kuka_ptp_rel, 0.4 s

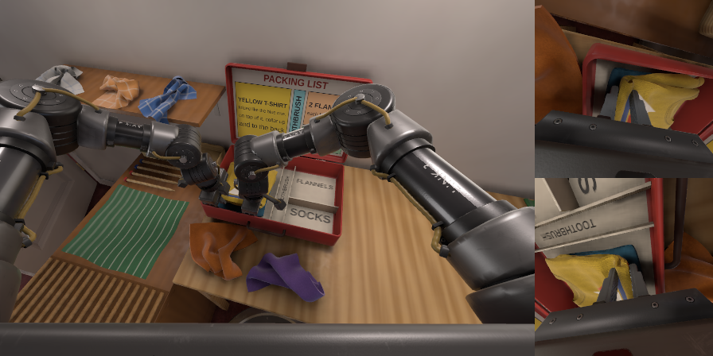R joints 87 -9 -117 86 -63 -16 110, 498 42 66, 25 2 -97, -94 26 -24, 22. L joints 90 23 -121 102 -49 -17 61, 526 153 67, 21 -13 -97, 94 -24 24, 22. Torso joints 748. Base. Head 0 52. Camera 125 1 687, 62 0 -79, 0 -100 0

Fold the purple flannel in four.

R: PTP_REL {A1 1.48, A2 1.58, A3 2.15, A4 -0.47, A5 -0.33, A6 4.78, A7 -2.36}
L: PTP_REL {A1 2.06, A2 -0.55, A3 1.17, A4 -2.23, A5 -2.91, A6 7.15, A7 -0.14}
